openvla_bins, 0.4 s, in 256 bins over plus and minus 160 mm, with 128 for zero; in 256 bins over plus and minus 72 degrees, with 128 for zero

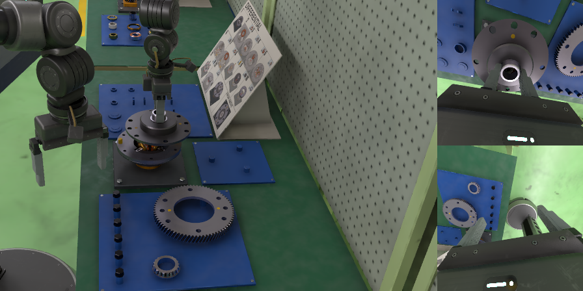R -278 46 1114, -9 83 55, -83 24 -50, 110. L -162 -87 1602, -8 83 55, 19 55 -81, 39. Base. Camera 987, 9 -83 -55

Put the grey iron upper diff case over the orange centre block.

128 128 128 128 128 128 255 113 140 133 127 138 134 0 128 128 128
